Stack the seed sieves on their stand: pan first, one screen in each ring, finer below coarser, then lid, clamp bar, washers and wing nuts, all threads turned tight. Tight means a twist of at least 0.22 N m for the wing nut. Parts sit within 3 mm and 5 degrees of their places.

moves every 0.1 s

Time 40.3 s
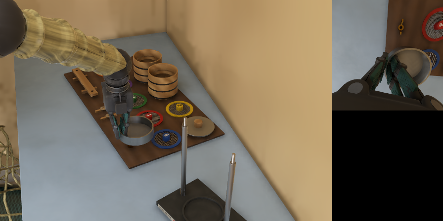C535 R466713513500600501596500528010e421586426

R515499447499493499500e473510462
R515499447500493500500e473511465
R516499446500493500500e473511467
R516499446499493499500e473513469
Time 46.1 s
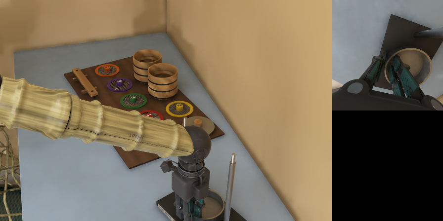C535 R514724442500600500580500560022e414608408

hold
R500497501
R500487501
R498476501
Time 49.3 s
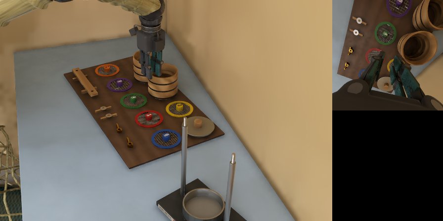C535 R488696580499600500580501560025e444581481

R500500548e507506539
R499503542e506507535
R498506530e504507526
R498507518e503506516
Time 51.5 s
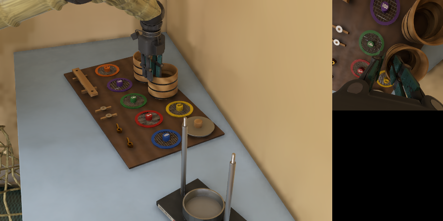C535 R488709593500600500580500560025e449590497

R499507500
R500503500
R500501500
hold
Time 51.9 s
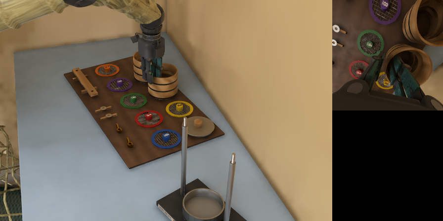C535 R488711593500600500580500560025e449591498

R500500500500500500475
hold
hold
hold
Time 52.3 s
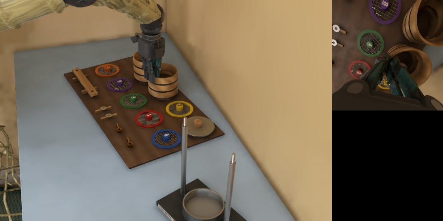C535 R488711593500600500580500560009e449591498

hold
hold
R499492500
R499484499
R500479491
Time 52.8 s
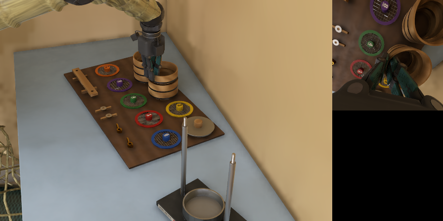C535 R488708593500600500580500560009e449589497

R500479480
R499485465e493488466
R498493453e492491457
R498498447500500500500e491493453
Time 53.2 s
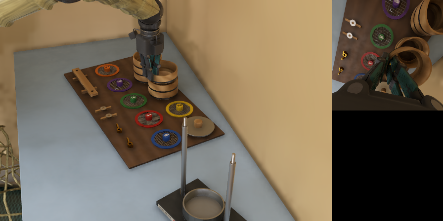C535 R487702579500600500580500560009e445584483

R497500447e490495454
R497501447e488496455
R497502447e486497456
R498502446e485498456
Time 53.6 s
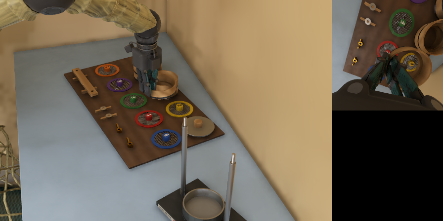C535 R485702555500600500580500560009e439582463

R498501447e484499456
R498501447e482500457
R498502447e480501458
R497502447e479502458
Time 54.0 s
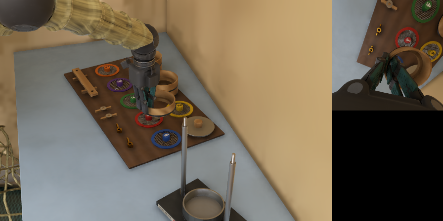C535 R484703531500600501580500560009e431582444

R497502447e478504458
R498502447e476505459
R498502447e474506459
R497501447e473507461
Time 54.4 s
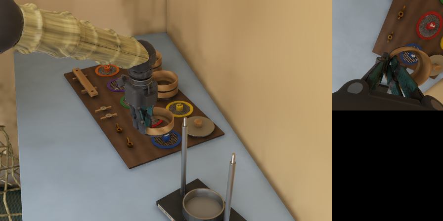C535 R482704511500600501580500560009e420585426

R497501447e472507462
R498501447e472508465
R499502448e472511466
R498502448
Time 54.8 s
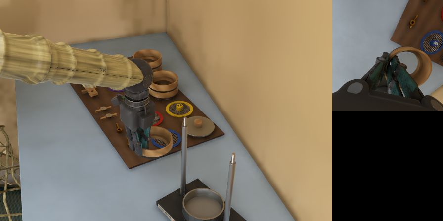C535 R481705487500600501580500560009e407589410

R498502447
R500501447500500499500e469514470
R502502447e471515473
R508502448e477514479
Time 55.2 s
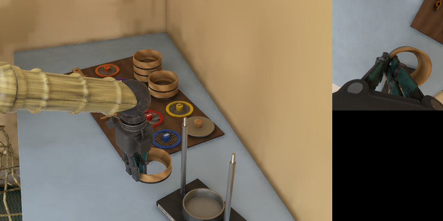C535 R480706461500600501580499560009e393595396

R516502451e486513486
R528502458e500508497
R537503465e513506506
R540504474e520505511
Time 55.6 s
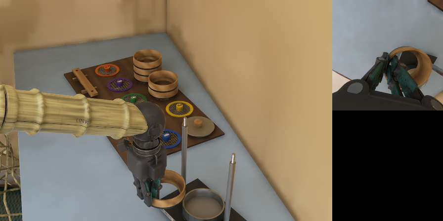C535 R488707443500600501580499560009e392599394

R538505481e523504514
R529504488e519503512
R520503494e513503508
R510501499
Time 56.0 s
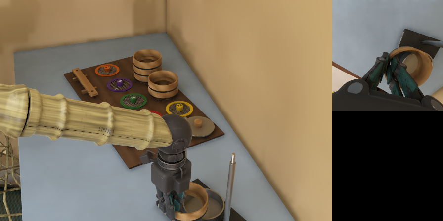C535 R503710434500600501580500560009e400601398

R503500501
hold
hold
hold
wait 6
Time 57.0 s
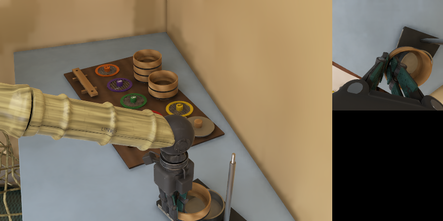C535 R504710434500600501580500560009e400601399

hold
hold
R507500507
R514502513
R520503517499500500500
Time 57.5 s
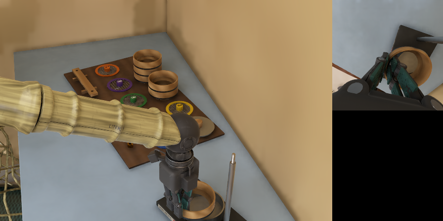C535 R508711438500600500580500560009e404601402

R520503517
R515505513
R509507508
R504508504
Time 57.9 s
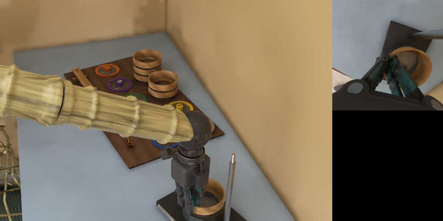C535 R514714442500600500580500560009e412601408

R501507501
R499506500e500506498
R499505500
R500503501
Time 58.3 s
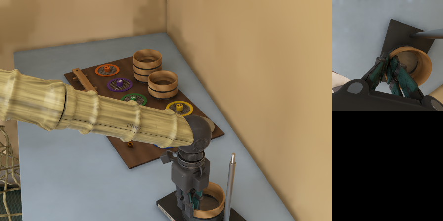C535 R514716442500600500580500560009e412603408

R500501501
hold
hold
R500501500500500500512
hold
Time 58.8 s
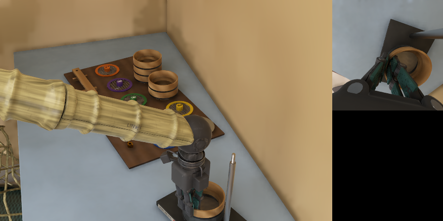C535 R514716442500600500580500560010e413604408

hold
hold
R499492501
R500480501
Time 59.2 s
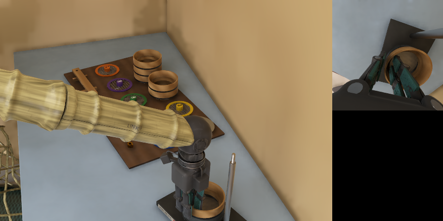C535 R514716442500600500580500560022e412603408

R495472503500502500515
R484472508500504500500
R471476515500507500500e479484488
R460482522500510500500e476486486
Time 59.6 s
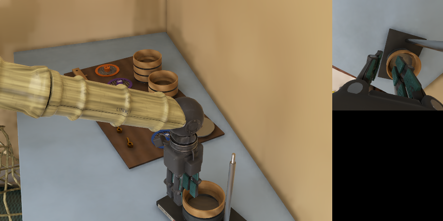C535 R507704446501600500584500555037e406596405

R458489531500511501500e482487491
R463495541500511501500e493485501
R472499549500511501500e505484511
R479503554500511501500e514486519
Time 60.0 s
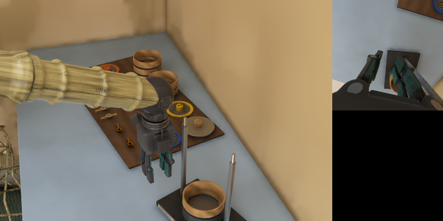C535 R493701460501600500591499542037e402590405

R485506555500510501500e521487525
R490507555500510501500e526488531
R494507556500510501500e528489534
R495508557501510500500e529491537
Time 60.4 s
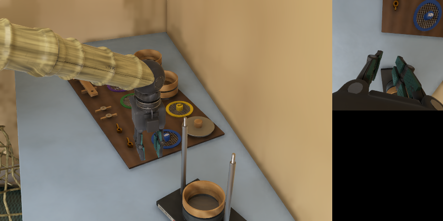C535 R488704487500600499597500525037e413584418

R496508557501510500500e528492539
R497508557501510500500e528494541
R498507556500510500500e527496543
R498507556500510500500e526496544
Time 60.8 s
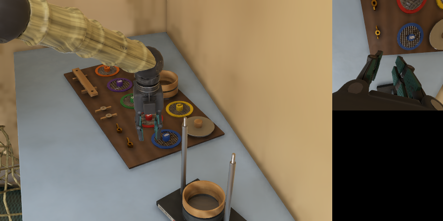C535 R487708508500600500599500512037e425581436

R498508557501510500500e524497546
R498508556501510500500e523499547
R498508556500510500500e521500547
R498508556500510500500e519501549
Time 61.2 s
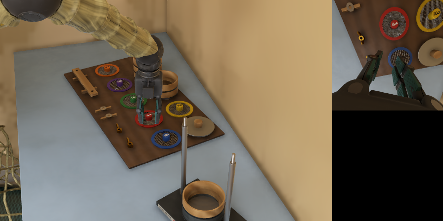C535 R487712536500600499600500495037e436580457

R497510553500509500500e517504547
R496511548501506500500e514506542
R496512538e511506533
R497510526e508506523
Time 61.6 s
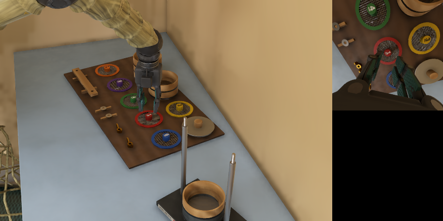C535 R486717557500600500599500486037e443582475

R498506514e505505512
R499503505e502503504
hold
hold
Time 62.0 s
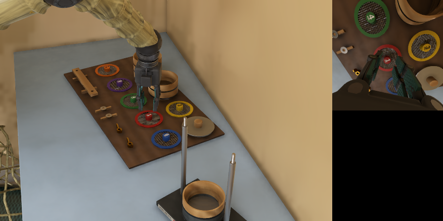C535 R486718560500600500599500486037e444583479

hold
hold
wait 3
R500513497
R500526494500501500500e506513502
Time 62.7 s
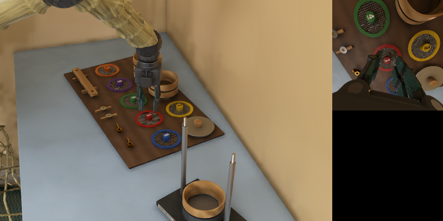C535 R486720560500600500599500486037e445584479

R500525496e506514503
R499515498e504509503
R499506500e502503502
Re501501501
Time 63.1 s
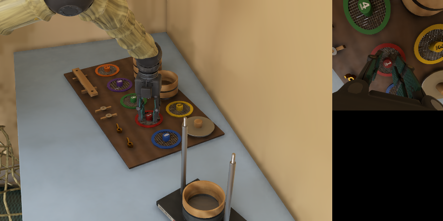C535 R486728559500600500599500485037e447589480

hold
R500500500500500500463
hold
hold
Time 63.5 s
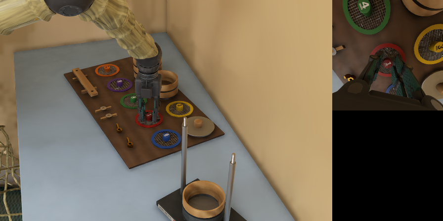C535 R486728559500600500599500485023e447589480

hold
hold
hold
R500492500
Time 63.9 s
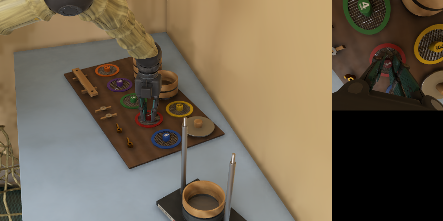C535 R486728559500600500599500485021e447589480

R501484499
R504476494500502500500
R509472487499505500500e491487483
R518476474499508500500
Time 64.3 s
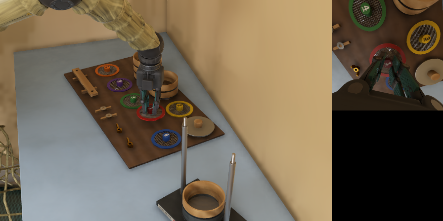C535 R488719556500600500598500482021e444583475

R526483463500510500500
R530488456500511500500
R531490455500511500500e492503469
R530491456500510500500e493505471
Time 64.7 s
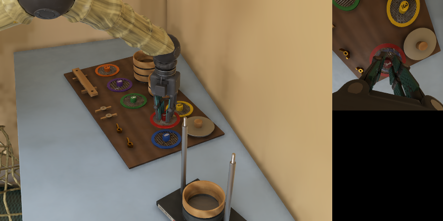C535 R501712535500600500593500465021e440583462

R530493455499510500500e494505475
R531492455499510499500e494505477
R531492456500510499500
R530492456500510500500
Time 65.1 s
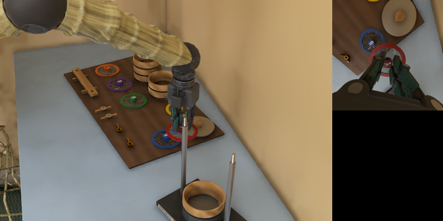C535 R514709515500600501587500451021e437585452

R530492455499510500500
R530493455499510500500e496508484
R529492455499510499500e497510484
R528492453500510499500e497509485
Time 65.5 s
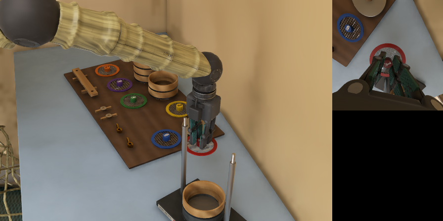C535 R526705494500600500578500438021e435589444

R524492452500510500500e496507486
R516493450499511500500e493506482
R508494448499511499500
R500495446499511499500
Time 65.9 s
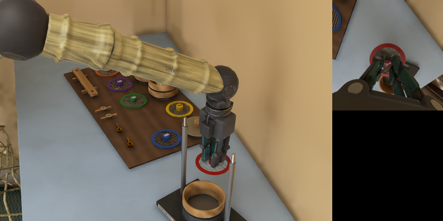C535 R532703472500600500567500426021e431592436

R495497448500510500500
R488503454500508500500e483503473
R484506461499505500500e482502474
R484507472
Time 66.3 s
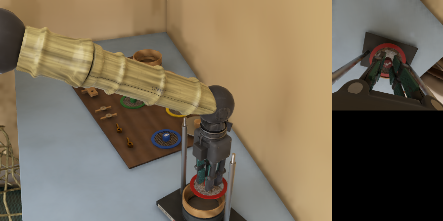C535 R526704452500600500559500419021e423592425

R488505485
R494503495
hold
hold
hold
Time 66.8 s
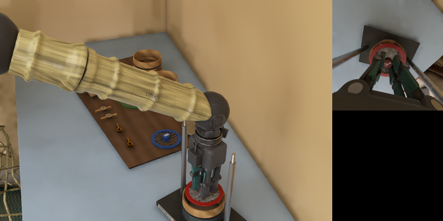C535 R524706450500600500559500420021e421592422

hold
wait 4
R500502501
R500507501501500500500
R500515501
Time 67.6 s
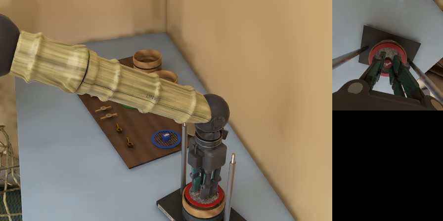C535 R524708450500600500559500420021e422593422

R500521500
R500520500
R500512501
R499505501
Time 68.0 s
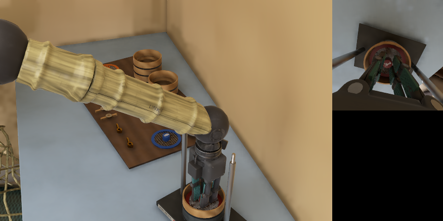C535 R524715450500600500559500420021e424596423

hold
hold
hold
R500501500500500500513
hold
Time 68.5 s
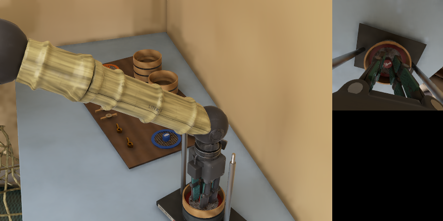C535 R524715450500600500559500420028e424596423

hold
hold
R500491501e498498498
R500480501e495493497
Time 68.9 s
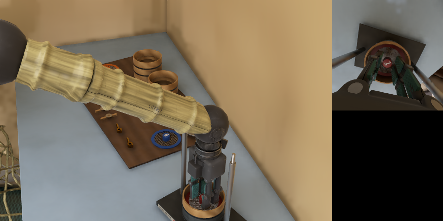C535 R524713450500600501559500420034e424596423

R503473504500499500490e496489501
R508472511500497500500e502491507
R514478524499495500500e509494515
R516487540499493500500e516498523
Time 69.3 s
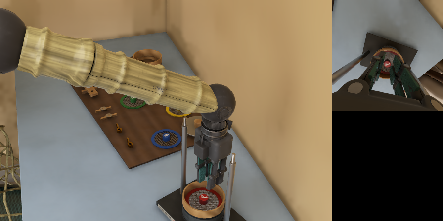C535 R529703457500600500564500423024e424592426

R513494550500491500500
R508496554500491500500
R500498555500492500500
R493499556500492500500e511495523
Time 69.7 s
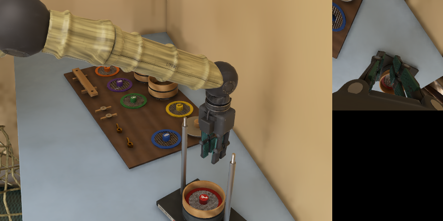C535 R531702480500600500573500432024e432591438

R488500554500491500500
R483500552501491500500
R480499552501492500500
R478499551500492500500e505491519
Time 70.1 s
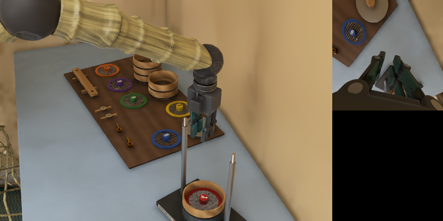C535 R524702504500600500581500442024e435587447

R478499551500492500500e505493519
R478500551501492500500e506493521
R478500551501492500500e506493523
R478499551500492500500e506493525
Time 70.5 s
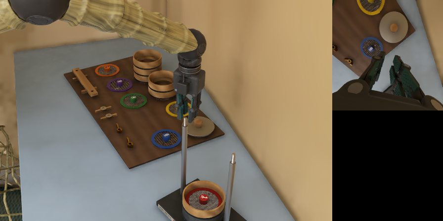C535 R517702523500600500587500451024e438583457

R478499551500492500500e506494527
R478499551501492500500e506495528
R477500550501492501500e506496529
R478500550500492501500e507498530
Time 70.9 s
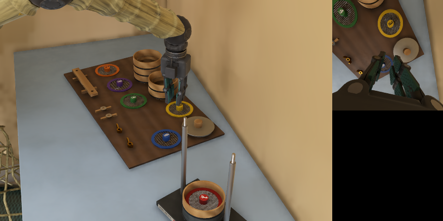C535 R506702548500600500593500464024e440580469

R478500551500492500500e507499531
R478501551500492500500e505498532
R478500550501492500500e504498533
R478500550501492500500e504500534
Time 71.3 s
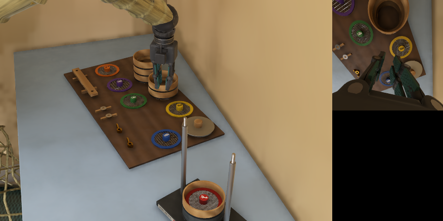C535 R497702571500600500597500475024e443579484

R478500551500492500500e504501535
R478501551500492500500e504503536
R479503549501494500500e503504535
R481506544e502505534
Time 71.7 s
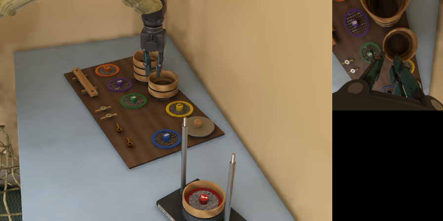C535 R489703593500600500599500485024e445580500

R486507535500499500500e501506529
R491508524
R496506513
R498502505
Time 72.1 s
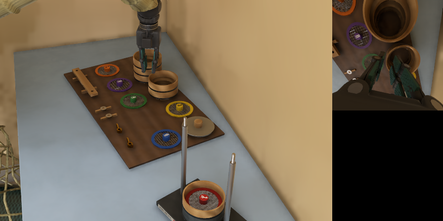C535 R486706602500600499599500485024e446583510

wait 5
R500500500
hold
hold
hold
hold
R500500499
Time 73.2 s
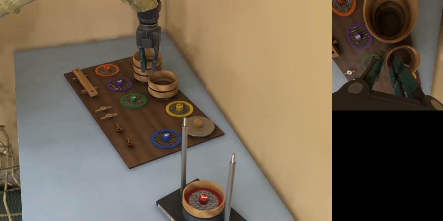C535 R485706602500600500599500486024e446583510

hold
hold
hold
R501513500
R502526499
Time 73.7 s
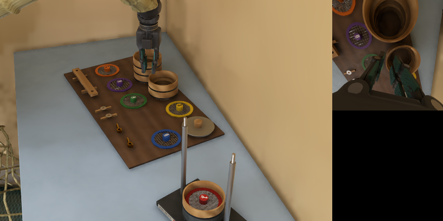C535 R486708602500600500599500485024e446584510

R501528499
R501520500
R500512500e504509500
R500507500
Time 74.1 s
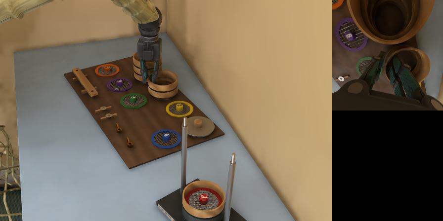C535 R486718602500600500599500486024e448589512

R500503500
hold
R499499500500500500476
hold
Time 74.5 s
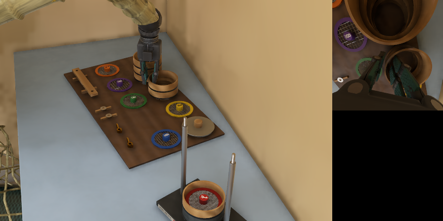C535 R486718602500600500599500486022e449590512

hold
hold
hold
hold
R500492500
